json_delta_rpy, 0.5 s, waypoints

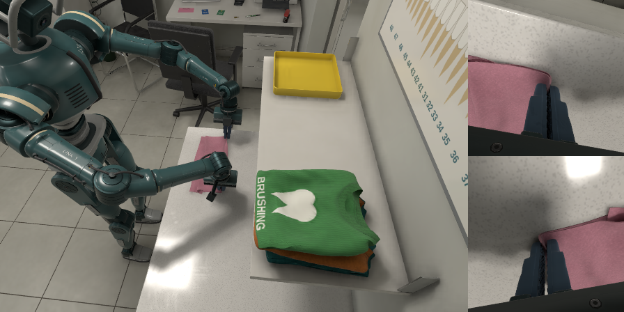R 575 -160 926, -3 22 -98, -100 2 4, 5. L 576 84 943, -4 -19 -98, 100 -3 -4, 2. Base. Camera 663 -710 1813, -5 62 -78, 100 7 0

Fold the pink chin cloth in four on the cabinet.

{"right": {"position": {"x": -5.6, "y": -0.4, "z": 32.8}, "rotation": {"roll": -0.1, "pitch": -0.8, "yaw": 0.6}, "grip": 0.00}, "left": {"position": {"x": -8.4, "y": 0.7, "z": 35.1}, "rotation": {"roll": -0.3, "pitch": -1.6, "yaw": 0.8}, "grip": 0.00}, "base": {"forward": 0.1, "left": -0.1, "turn_left": 0.0}}
